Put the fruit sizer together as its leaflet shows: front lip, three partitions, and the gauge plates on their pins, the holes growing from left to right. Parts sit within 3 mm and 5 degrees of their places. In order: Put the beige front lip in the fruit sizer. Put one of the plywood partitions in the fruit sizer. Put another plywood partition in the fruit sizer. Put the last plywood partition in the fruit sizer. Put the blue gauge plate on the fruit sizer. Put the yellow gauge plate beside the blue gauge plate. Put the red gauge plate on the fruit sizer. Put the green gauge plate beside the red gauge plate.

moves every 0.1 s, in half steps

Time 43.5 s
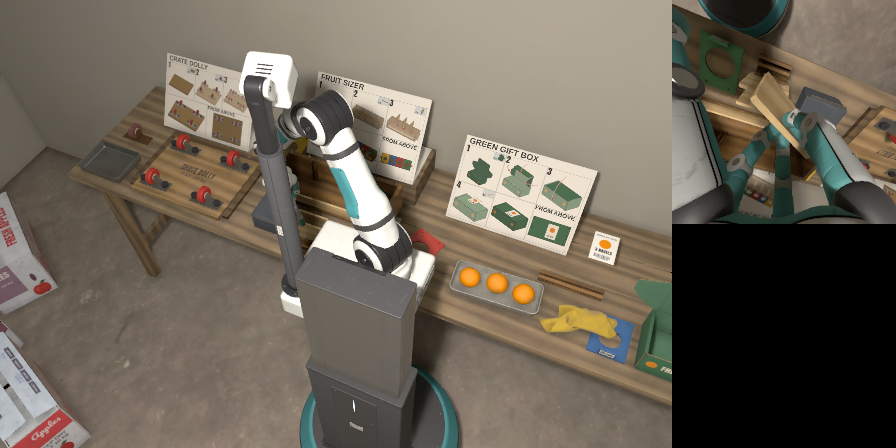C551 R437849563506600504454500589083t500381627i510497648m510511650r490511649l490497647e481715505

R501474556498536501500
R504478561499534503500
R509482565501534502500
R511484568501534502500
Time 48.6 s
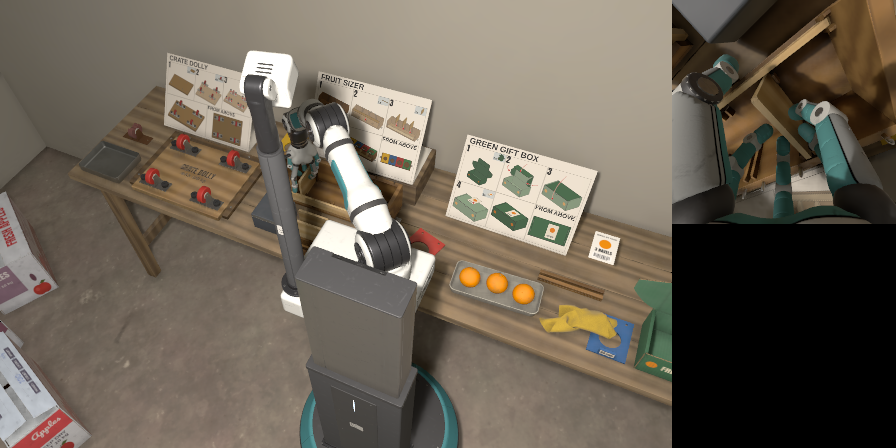C551 R447882623503600501544498590075t500418647i521493648m517522650r483522649l479493648e478758546

R502498496t500512500m504506499r497506499
Rm503504499r498503499
Rm501502498r499501499
Rm500500498r500500499
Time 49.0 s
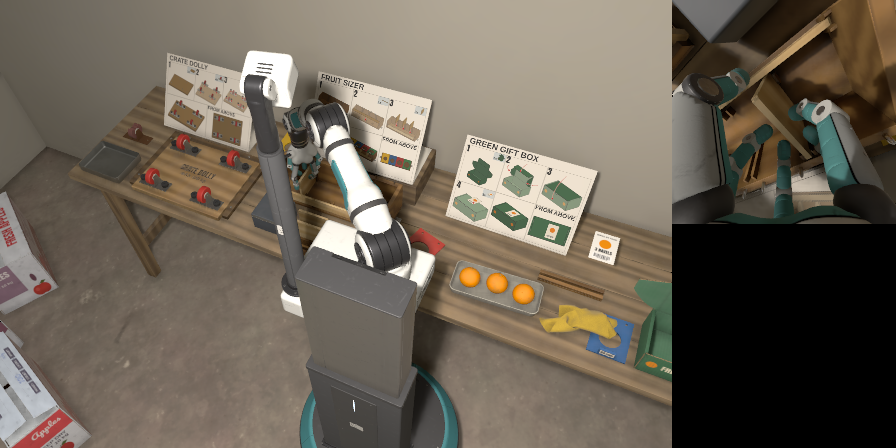C551 R448882623503600500544498590074t500430647i521493647m519526647r481526647l479493646e478758546

hold
R501494497
R501480497
R500464496
R498450492500496500500
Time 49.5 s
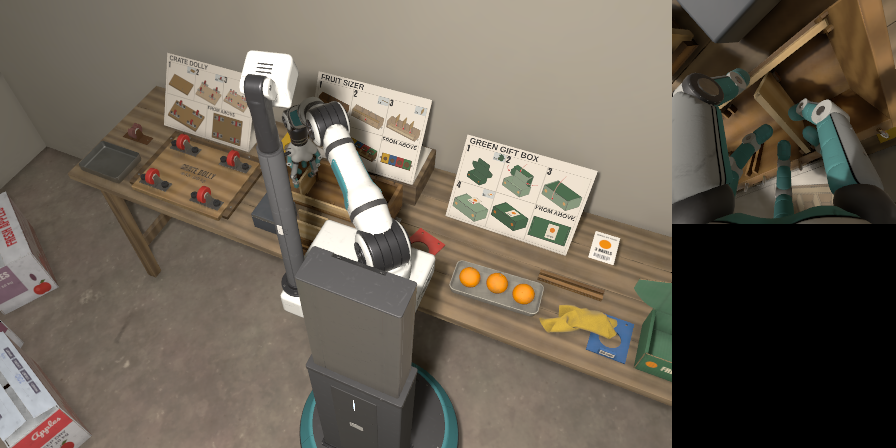C551 R448878623503600501544498590074t500430647i521493647m519526647r481526647l479493647e478756545

R494446487500490500500
R491454473500480500500
R488468458499470498500
R490480452498466497500
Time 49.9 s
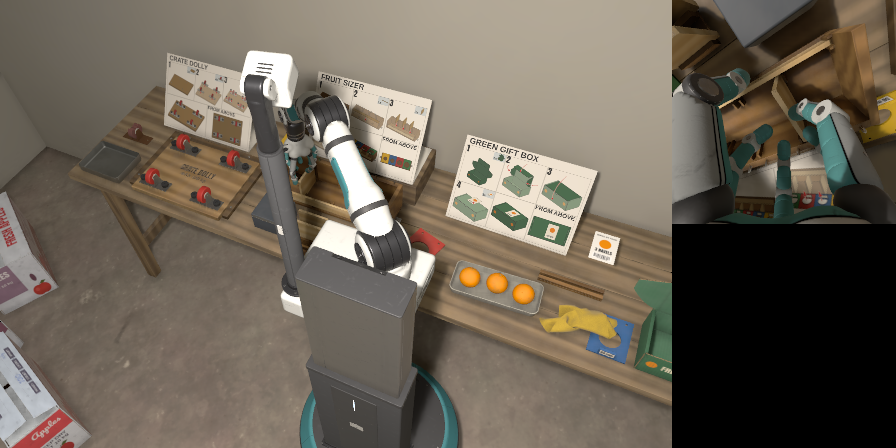C551 R446869617503600501530498595074t500430647i521493647m519526647r481526647l479493647e478747540

R490488452499464498500
R494494452499464498500
R498494450501464497500
R499496449501464497500
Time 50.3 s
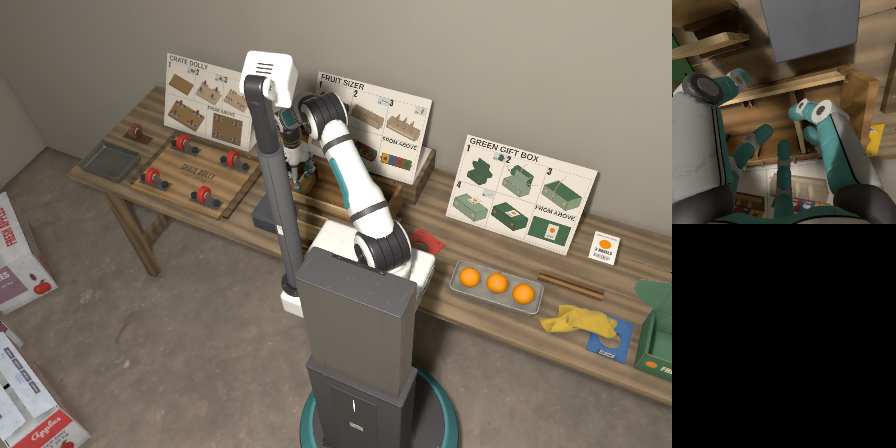C551 R444868609504600501507498600074t500430647i521493647m519526647r481526647l479493646e477741535

R501496448499466498500
R504498449499466498500
R505498450499464498500
R507498449499464498500
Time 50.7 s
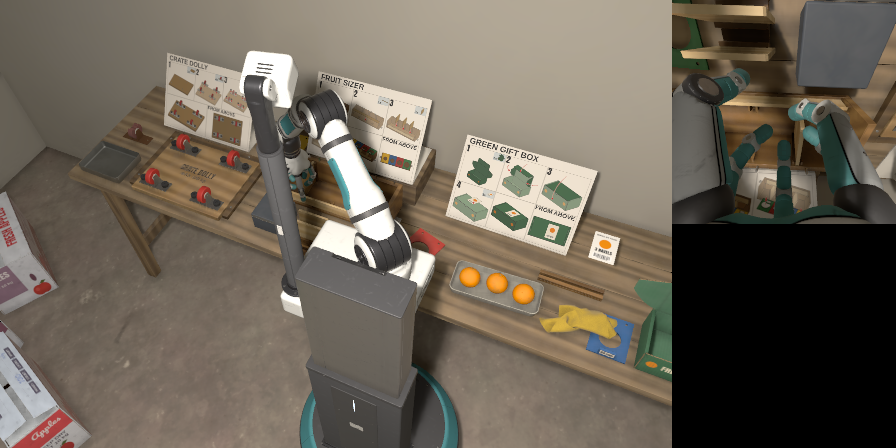C551 R445868597505600503477498597074t500430647i521493647m519526647r481526647l479493646e477735530

R508498448501464497500
R508498448501466497500
R508498448501466497500
R510500447501464497500
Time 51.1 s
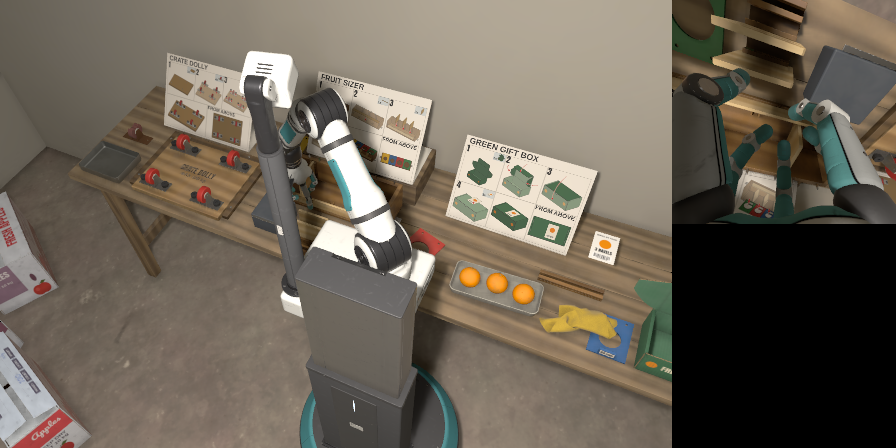C551 R446868586506600505452499588074t500430647i521493647m519526647r481526647l479493646e477729524

R513500448501464497500
R513500448501464497500
R511500449499466498500
R512502451499466498500
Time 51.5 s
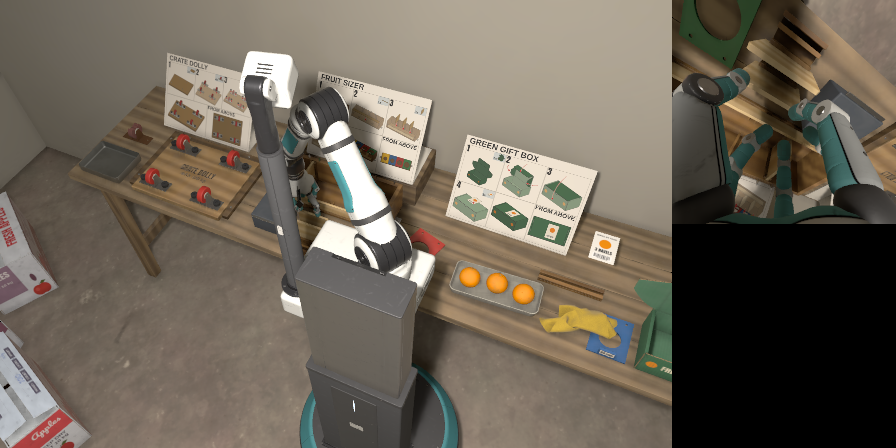C551 R449868575506600507430499571074t500430647i521493647m519526647r481526647l479493647e478724519

R512504451501466497500
R509506453502466499500
R506506456502466499500
R504506465502474499500
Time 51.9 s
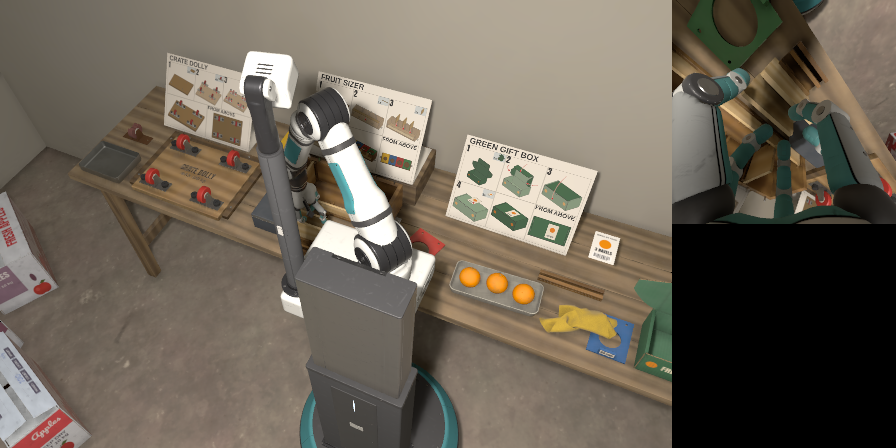C551 R450870565505599510414500551074t500430647i521493647m519526647r481526647l479493647e479721515

R503504475500482500500
R502502487
R502500496500498500500
hold
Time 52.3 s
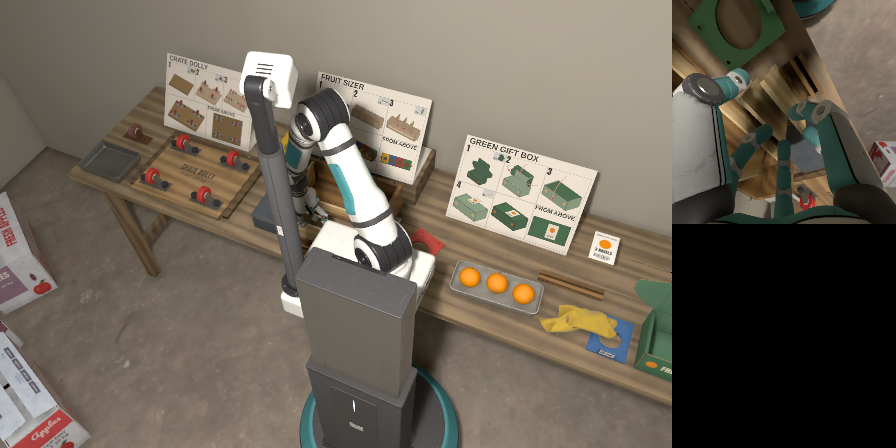C551 R451871562505599510410500543074t500430647i521493647m519526647r481526647l479493647e478721514

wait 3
R502498499
hold
hold
R504514502
R503532505498502501500
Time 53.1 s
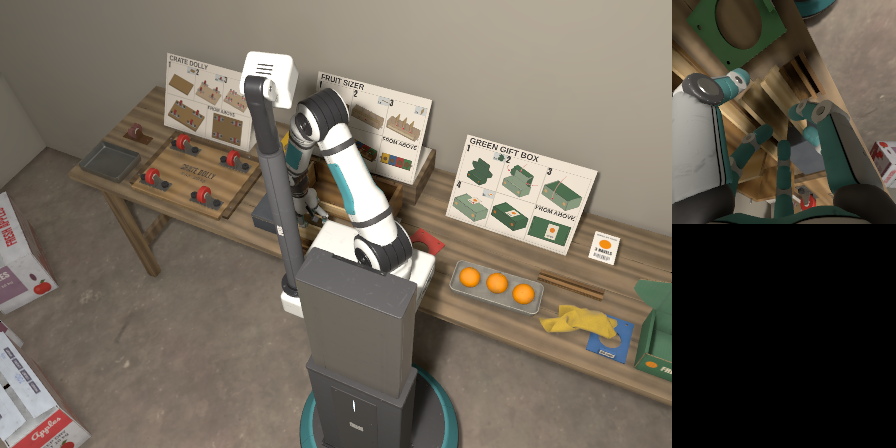C551 R451873563505599510410500544074t500430647i521493647m519526647r481526647l479493646e478721515

R502542503
R502544503
R502538499
R502528496
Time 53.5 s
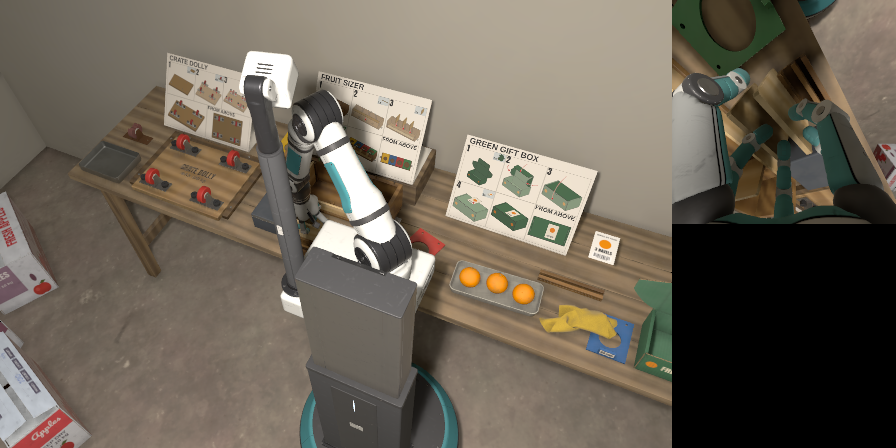C551 R451882563505599509410500544074t500430647i521493647m519526647r481526647l479493646e474728521

R501514497
hold
hold
Ri493502500m495494501r504494501l507502500
Rm496494501
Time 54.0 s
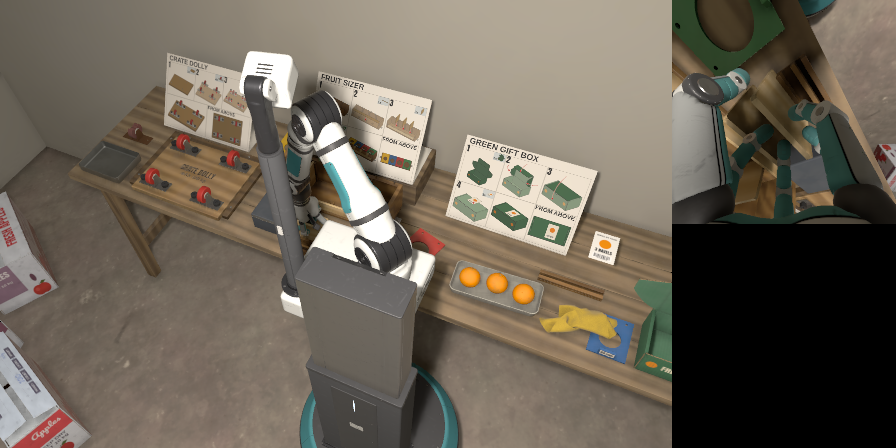C551 R451883563505599509410500544071t500430647i519494647m518524647r482524648l481494647e474729522

Ri493502500m496494501r504494501l507502500
Ri493502500m496494501r504494501l507502500
Ri492503498m496494500r504494500l507503499
Ri491503497m495494500r504494500l508503498
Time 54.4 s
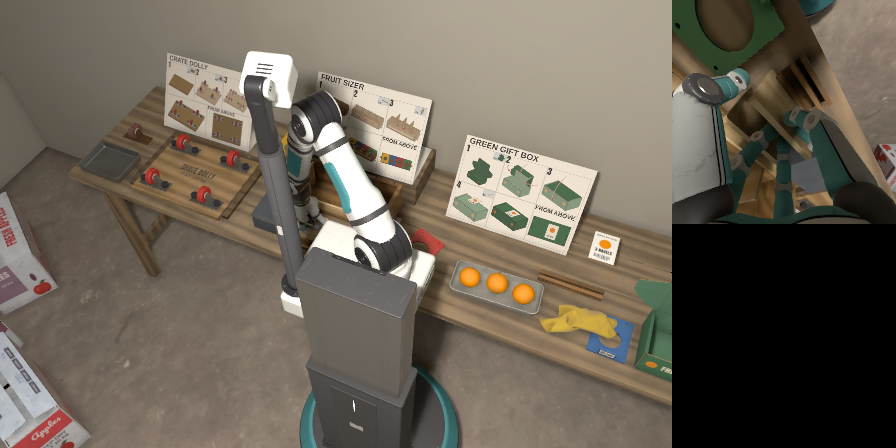C551 R451883563505599509410500544060t500430647i511496647m513517648r487517649l489496647e474729522

Ri492503497m495494500r505494500l508503497
Ri489503495m495494499r505493499l511503496
Ri488503494m494493498r506492498l511502495
Ri486503492m493492497r508491496
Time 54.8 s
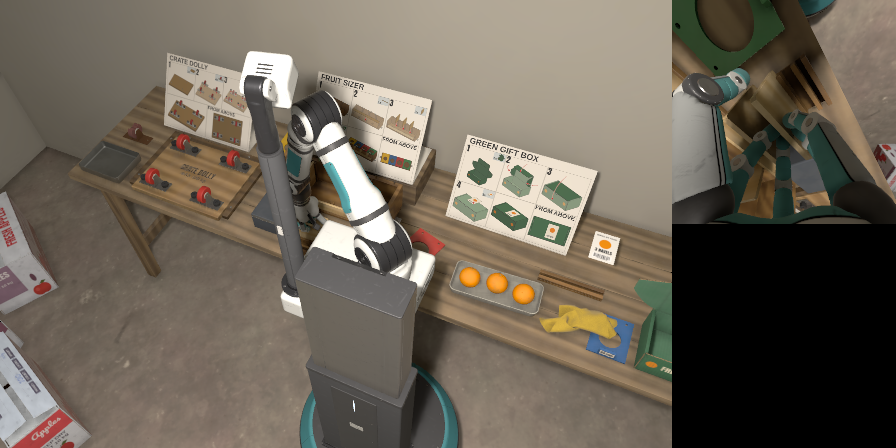C551 R451883563505599509410500544052t500430647i509498647m510513649r490512649l490497648e474729522

Ri485502491m492492496r508492495
Rm493494497r508494496
R502496499l511503494
R502482499
R501464497500502500500
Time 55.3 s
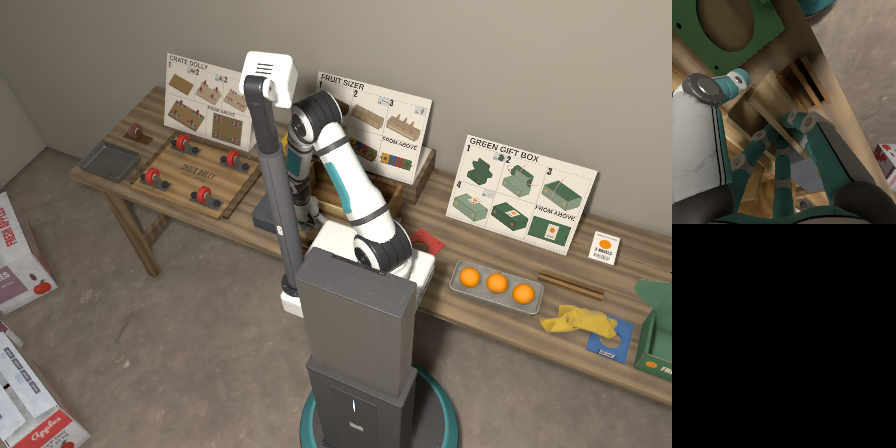C551 R451882564505599509410500544050t500430647i509496647m510511649r490511649l490497648e474728521

R499450491500506500500
R497442483500512500500
R494434478500522500500
R492428479498530501500
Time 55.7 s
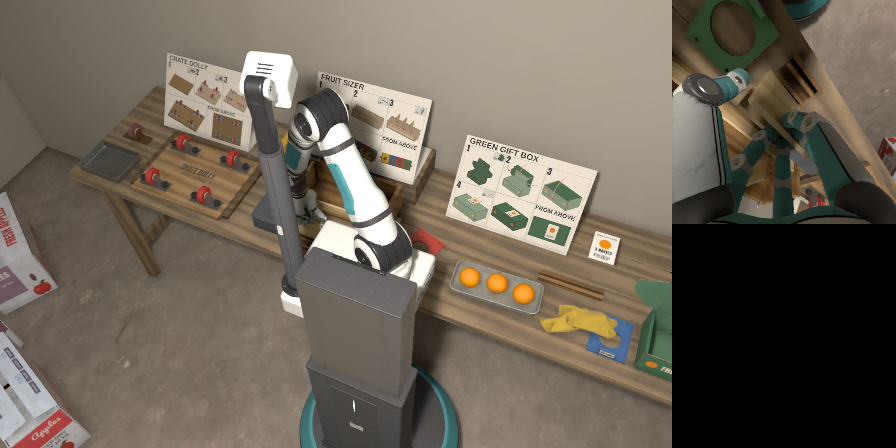C551 R450870561505599509415500553050t500430647i509496647m510511649r490511649l490497648e478720513

R494432487498534501500
R498440497498536501500
R501446506498536501500
R506452513498534501500
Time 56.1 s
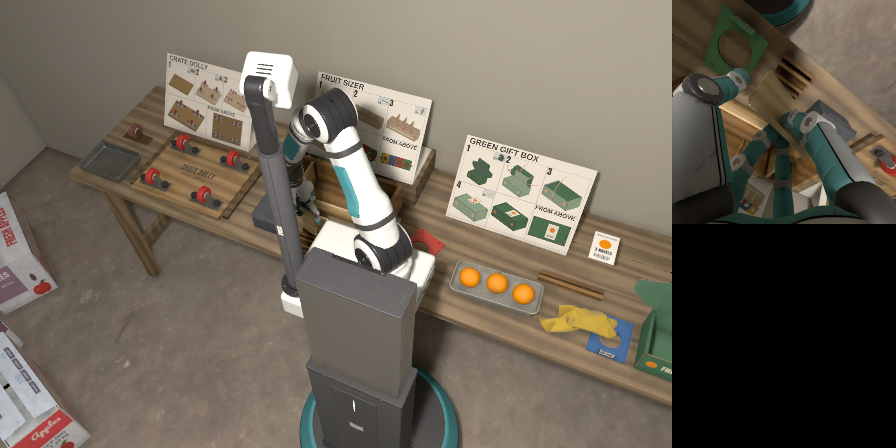C551 R449857560506600506432500573050t500430647i509496647m510511649r490511649l490496648e484714505

R507458519498534501500
R510462524498536501500
R511466530498536501500
R515470536498534501500
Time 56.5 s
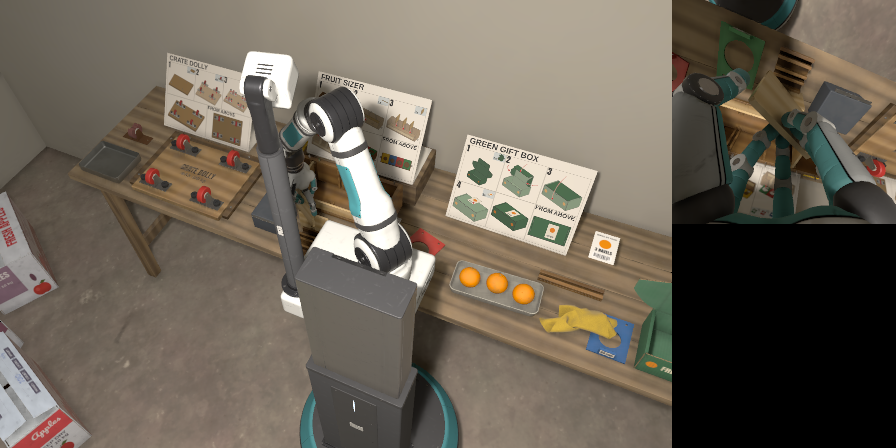C551 R451848565507600503454500589050t500430647i509496647m510511649r490511649l490497648e487713504

R517476539500534500500
R519480542501534502500
R521482546501536502500
R523486549501536502500
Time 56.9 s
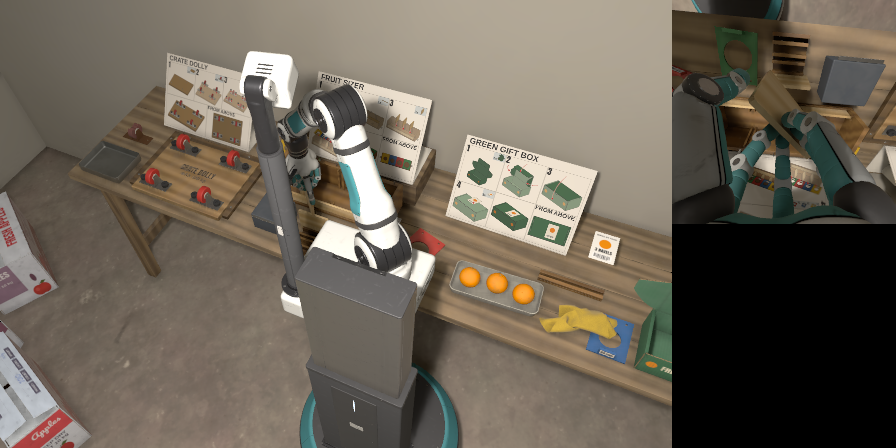C551 R455844575507600501479500598050t500430647i509496647m510511649r490511649l490497648e489714507

R523492554501534502500
R524496555500534500500
R528500558501534502500
R531504558501534502500
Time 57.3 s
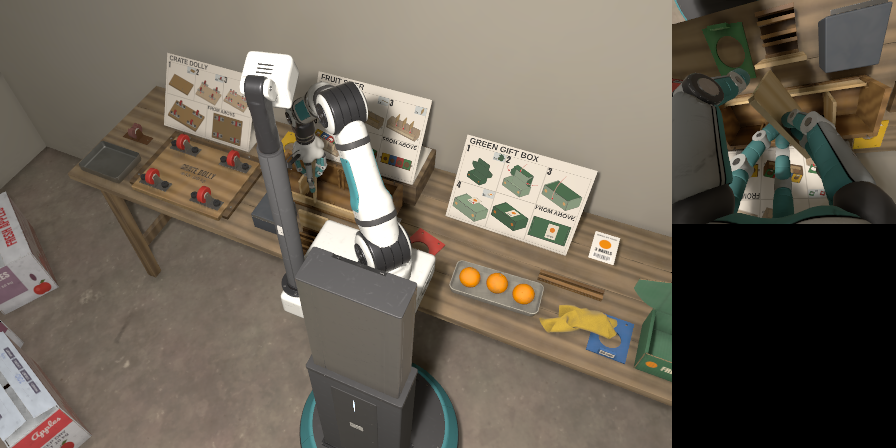C551 R460843587506600500505500600050t500430647i509496647m510511649r490511649l490496648e490717515

R533510562501536502500
R534518564501536502500
R537526562503534501500
R538530559503532501500
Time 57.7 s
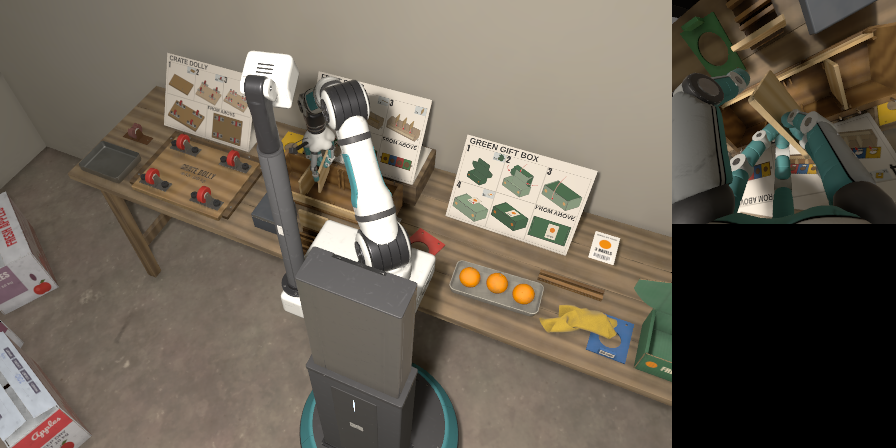C551 R467848602504600498531500595050t500430647i509496647m510511649r490511649l490497648e491724525

R532528546503524501500
R523524530503516501500
R512512512502508499500
R504502500500504500500
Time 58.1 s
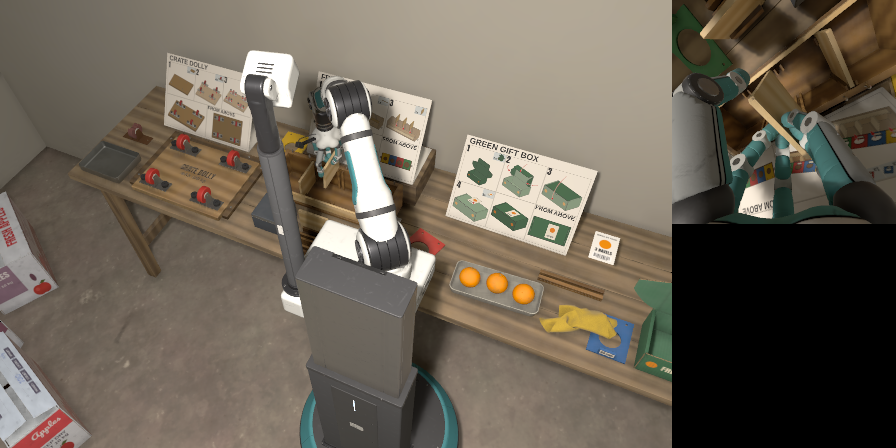C551 R472853609504600498544500590050t500430647i509496647m510511649r490511649l490497648e492729531

R501496497
hold
hold
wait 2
R500496496
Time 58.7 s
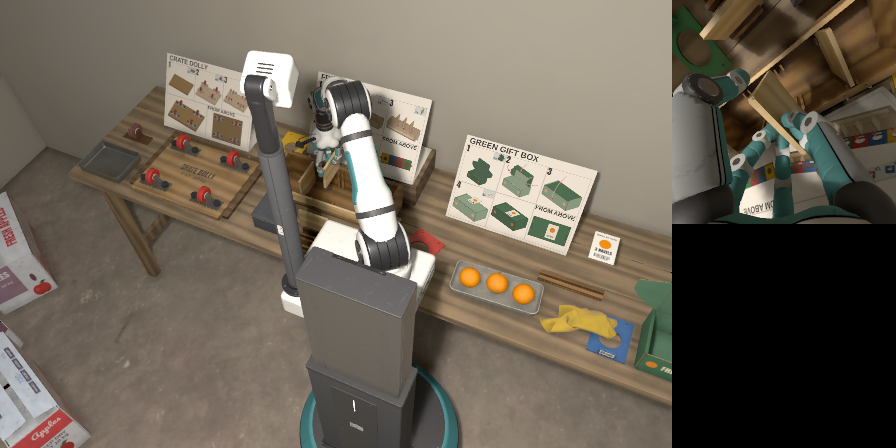C551 R472853609504600498544500590050t500430647i509496647m510511649r490511649l490497648e492729531

hold
hold
hold
R502506499501500495500
R502516499502502492500
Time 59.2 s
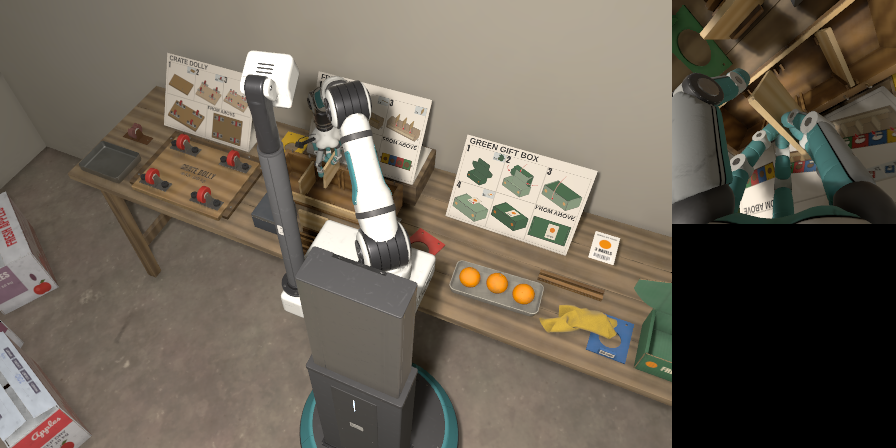C551 R472854609505600499544499590050t500430647i509496647m510511649r490511649l490497648e492730531

R499520498502504492500
R501520497500502493500
R500522496
R501526497502500499500
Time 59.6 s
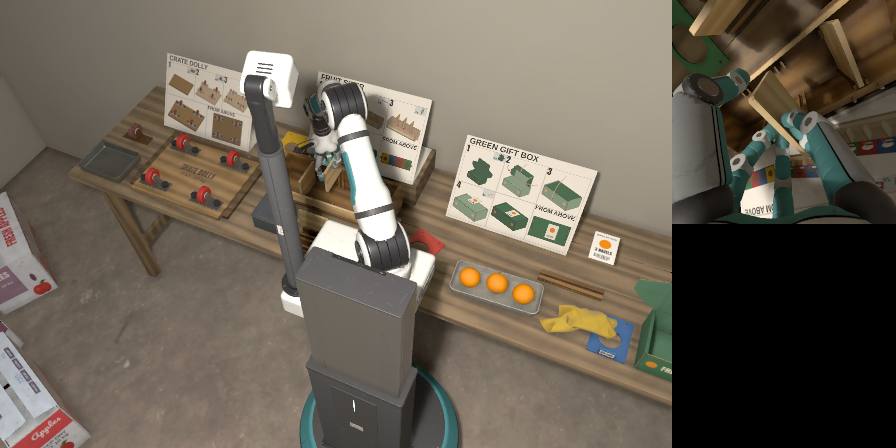C551 R472859609510599499546497589050t500430647i509496647m510511649r490511649l490497648e490733534

R502534499
R504544500
R504546502
R503544501
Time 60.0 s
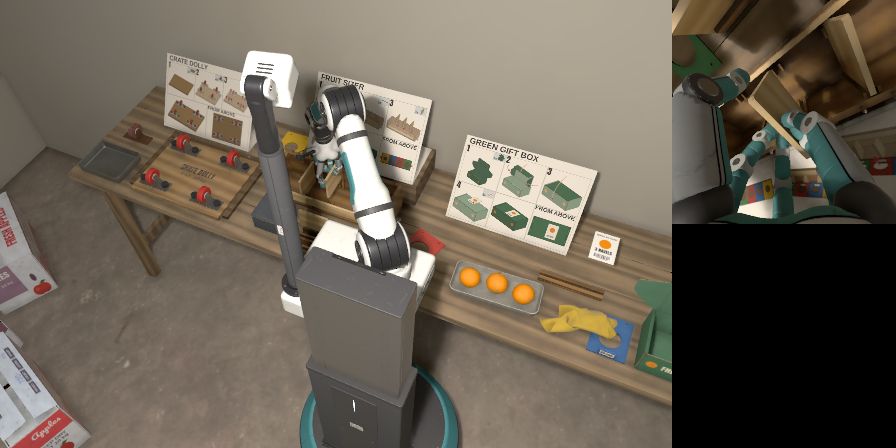C551 R472868610510599499546496589050t500430647i509496647m510511649r490511649l490497648e489738538

R502540499
R501538497
R501536497
R501532497498500501500
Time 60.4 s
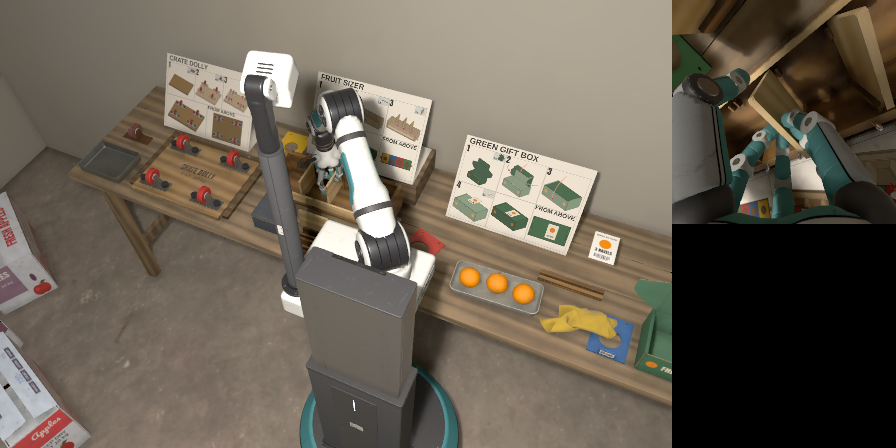C551 R472877610510599499546496589050t500430647i509496647m510511649r490511649l490497648e488743541

R502528499
R502524499498500501500
R501514497
hold
